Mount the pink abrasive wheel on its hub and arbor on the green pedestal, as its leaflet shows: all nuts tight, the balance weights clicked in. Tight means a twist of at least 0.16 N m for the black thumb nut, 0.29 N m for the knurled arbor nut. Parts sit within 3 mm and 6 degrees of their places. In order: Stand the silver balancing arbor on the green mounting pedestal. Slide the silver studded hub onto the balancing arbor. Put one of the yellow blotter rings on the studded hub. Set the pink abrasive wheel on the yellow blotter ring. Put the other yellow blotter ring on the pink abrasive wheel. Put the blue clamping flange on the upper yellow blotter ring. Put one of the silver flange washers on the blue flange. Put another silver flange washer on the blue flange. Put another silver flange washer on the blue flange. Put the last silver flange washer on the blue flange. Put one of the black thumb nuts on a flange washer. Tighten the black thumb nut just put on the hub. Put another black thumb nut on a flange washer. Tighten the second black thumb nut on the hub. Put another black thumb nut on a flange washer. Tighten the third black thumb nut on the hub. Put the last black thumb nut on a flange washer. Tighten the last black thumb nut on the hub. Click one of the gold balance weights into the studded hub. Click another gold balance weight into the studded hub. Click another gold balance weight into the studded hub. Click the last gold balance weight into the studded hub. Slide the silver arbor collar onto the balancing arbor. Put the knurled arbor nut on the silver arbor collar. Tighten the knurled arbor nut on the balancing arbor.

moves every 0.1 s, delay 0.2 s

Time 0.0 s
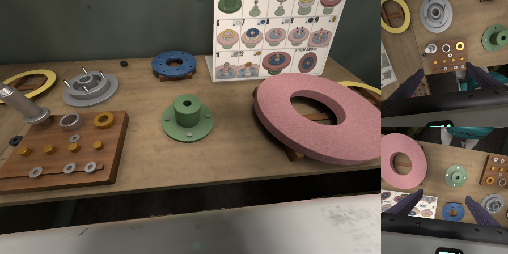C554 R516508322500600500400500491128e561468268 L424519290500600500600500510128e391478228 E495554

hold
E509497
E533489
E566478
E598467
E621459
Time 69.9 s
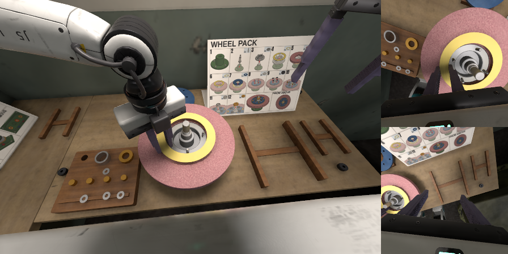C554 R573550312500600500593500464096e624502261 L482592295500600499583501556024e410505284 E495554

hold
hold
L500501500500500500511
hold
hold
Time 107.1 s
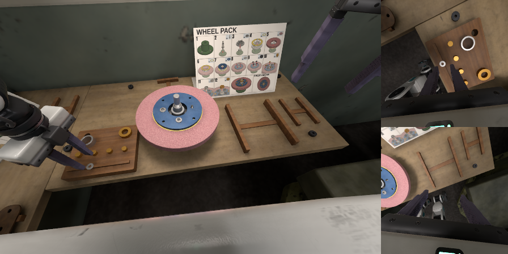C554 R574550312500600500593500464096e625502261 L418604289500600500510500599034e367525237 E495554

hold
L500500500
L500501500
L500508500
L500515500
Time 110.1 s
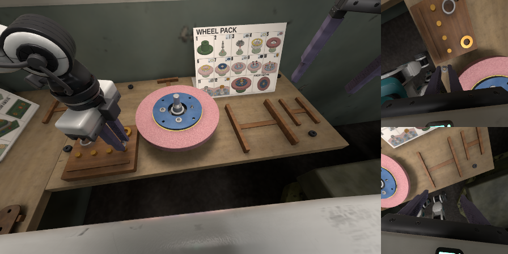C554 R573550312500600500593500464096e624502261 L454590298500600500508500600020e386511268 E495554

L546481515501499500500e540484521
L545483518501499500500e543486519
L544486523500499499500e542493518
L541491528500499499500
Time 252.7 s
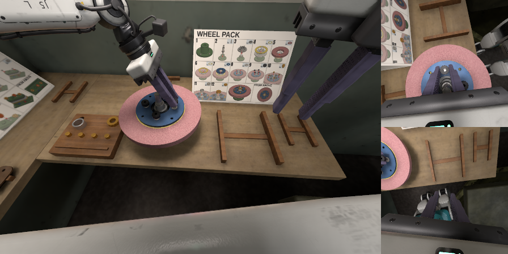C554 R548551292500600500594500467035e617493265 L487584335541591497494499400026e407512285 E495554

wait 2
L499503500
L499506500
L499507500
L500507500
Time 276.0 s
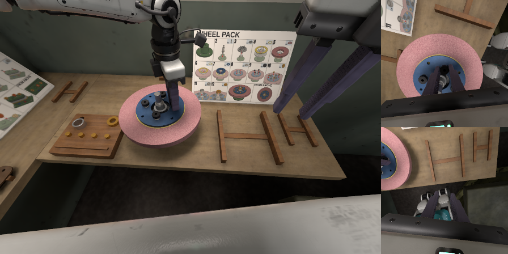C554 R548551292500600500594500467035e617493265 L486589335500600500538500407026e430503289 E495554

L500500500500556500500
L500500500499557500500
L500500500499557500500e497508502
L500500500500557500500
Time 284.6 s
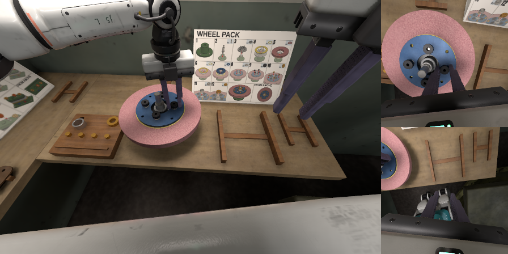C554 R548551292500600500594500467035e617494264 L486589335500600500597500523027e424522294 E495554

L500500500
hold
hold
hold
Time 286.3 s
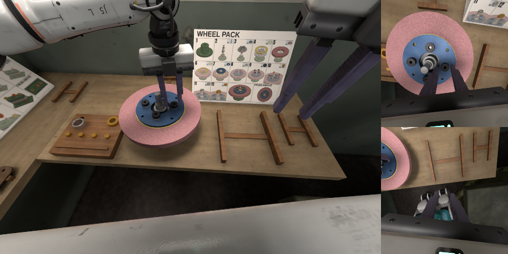C554 R548551292500600500594500467035e617494264 L485584334500600500597500523035e423520293 E495554

L463498461499491500500
L457500468498491501500e457498475
L452501476498491501500e458499471
L449502482499491500500
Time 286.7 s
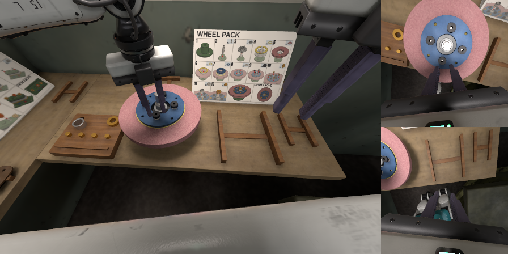C554 R548551292500600500594500467035e617494265 L473580317500600501594499535030e404517285 E495554

L448504488499491500500
L448510496499490501500
L450518503499490501500
L454525510499491500500
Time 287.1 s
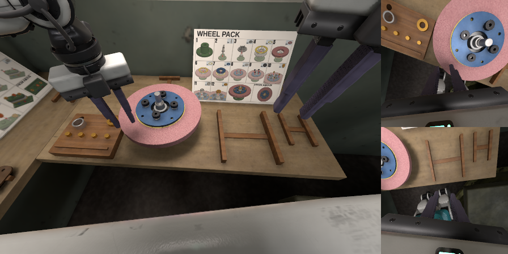C554 R548550292500600500594500467035e617494265 L451581309500600501588499548030e386519271 E495554

L460530516499491500500e487513485
L466534518500491501500
L471534518501493501500
L480530513501495501500
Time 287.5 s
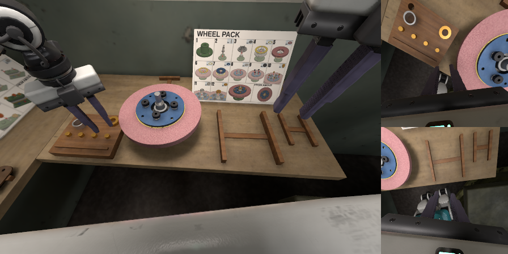C554 R548550292500600500594500467035e617494265 L430592313501600499580500560030e376526261 E495554

L488524507
L495513503500499500500
L499504501
hold
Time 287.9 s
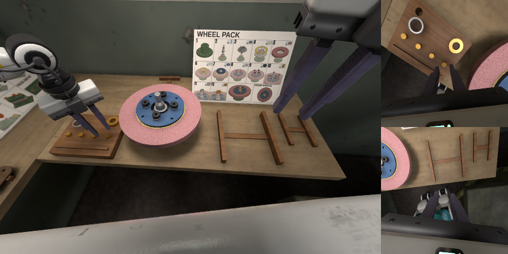C554 R548551292500600500594500467035e617494265 L421605318500600500575500566030e375531260 E495554

hold
L501509500501500500500
L501519500
L500521500
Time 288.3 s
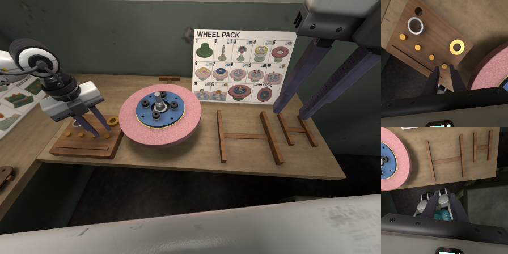C554 R548551292500600500594500467035e617494265 L420607319500600500575500567030e375531260 E495554

L500517500
L501510500
hold
hold
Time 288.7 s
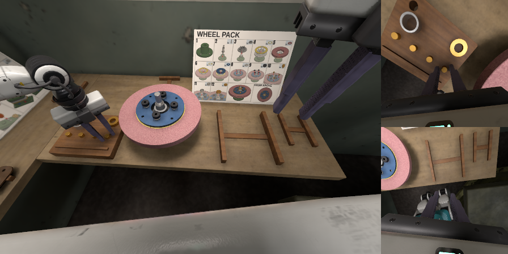C554 R548551292500600500594500467035e617494265 L420615319500600500575500567030e375534260 E495554

L500500500501500500470
hold
hold
hold
hold
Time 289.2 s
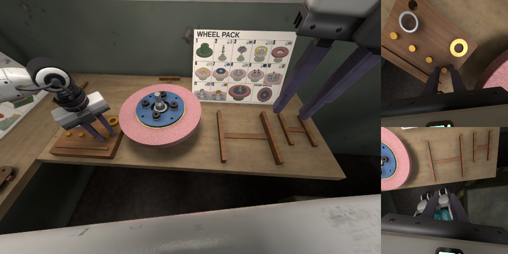C554 R548551292500600500594500467035e617494265 L420615319500600501575499567030e375535260 E495554

hold
hold
hold
L501488500
L502476501
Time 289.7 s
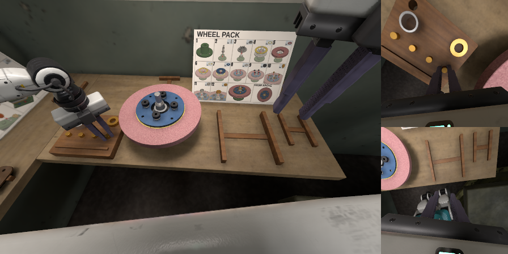C554 R548551292500600500594500467035e617494265 L420615319500600501575499567016e375535260 E495554

L506465505500499500500e505484506
L511459508
L515457511499498501500
L519459514
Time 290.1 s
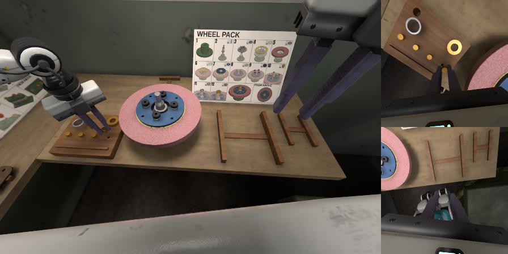C554 R548550292500600500594500467035e617493265 L422603320500600501574499567016e375531261 E495554

L524464519500498500500
L529470523
L534480526501498500500
L537488528501498500500
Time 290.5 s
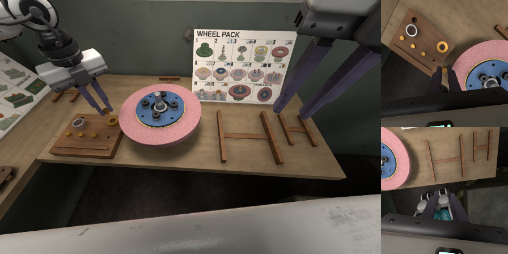C554 R548550292500600500594500467035e617493265 L432586328499600500572500569016e382523269 E495554

L538495529e536493527
L538499529501499500500
L536503528501498500500
L532507525
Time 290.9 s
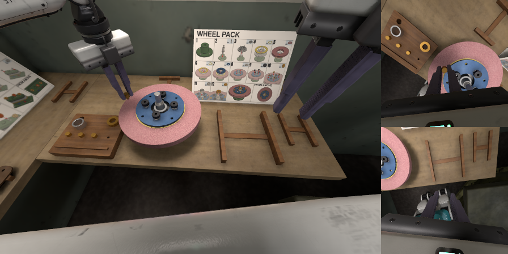C554 R548550292500600500594500467035e617493265 L448581340499600500571500571016e398519282 E495554

L523511519502499500500
L514513512
L506509506
hold
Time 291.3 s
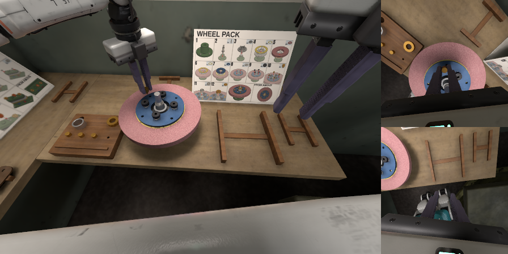C554 R548550292500600500594500467035e617493264 L461584349499600501569500572016e413520290 E495554

hold
hold
L500504500499500499500
L499508500
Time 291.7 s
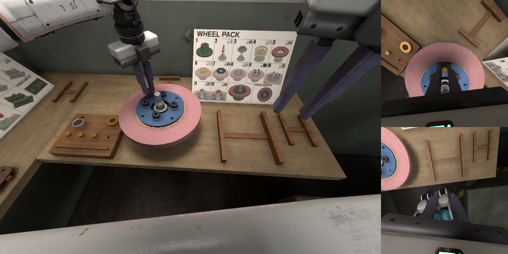C554 R548550292500600500594500467035e617493265 L462586351499600502569499572016e415522291 E495554

L499512500
L500514500
L500512500
L500510500
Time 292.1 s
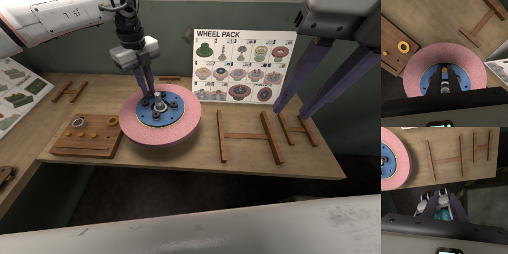C554 R548550292500600500594500467035e617493265 L462590351500600501569499572016e415523291 E495554

L500511500
hold
L500510500
hold
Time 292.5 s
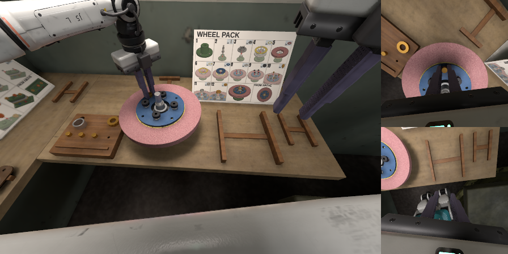C554 R548551292500600500594500467035e617494265 L461591351500600502569499572016e414524292 E495554

hold
L500504500
L500499500
L500498500
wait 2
L500499500
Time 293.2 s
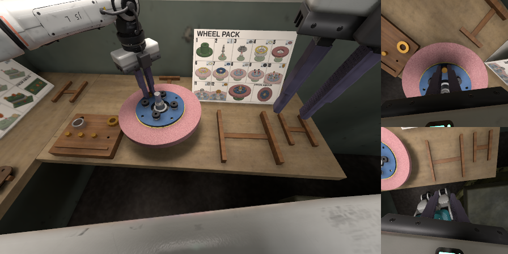C554 R548550292500600500594500467035e617493264 L461591350500600501569499572016e414524291 E495554

L500500500500500500510
hold
L500501500
hold
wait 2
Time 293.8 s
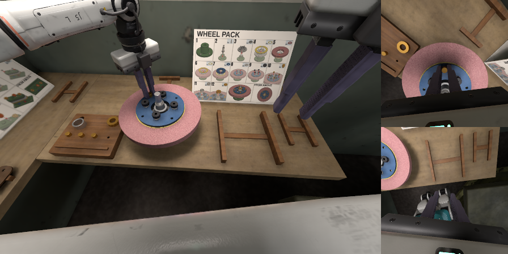C554 R548550292500600500594500467035e617493265 L461591350500600501569499572026e414524292 E495554

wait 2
L500488500
L496477498500500500504
L483478490
L467486481499501500500
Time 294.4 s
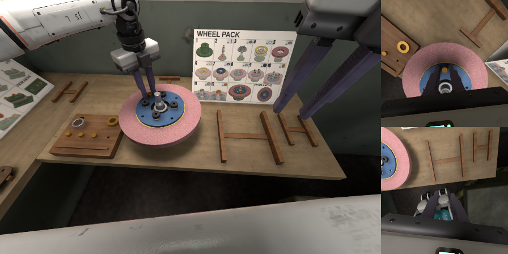C554 R548550292500600500594500467035e617493264 L461589350500600501569499572026e414523291 E495554

L459495477499502499500
L457502476e459500475
L458508476499502500500e462502473
L459512476
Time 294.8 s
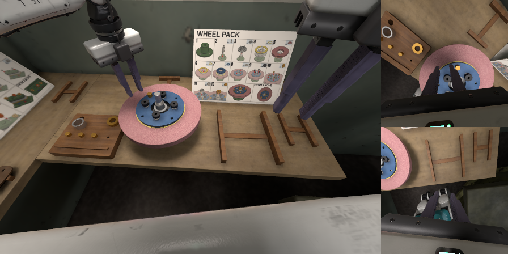C554 R548550292500600500594500467035e617494265 L449582343500600501570499571030e402521285 E495554

L459515476499502501500
L460518477
L462522478499502500500
L463524479
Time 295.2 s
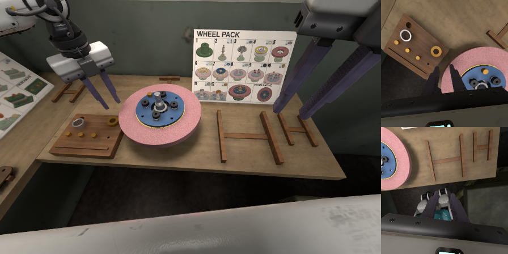C554 R548551292500600500594500467035e617494265 L430587333500600501572499569030e385523272 E495554

L466525481499501500500
L470526483499501500500
L479524488500501500500
L488519493
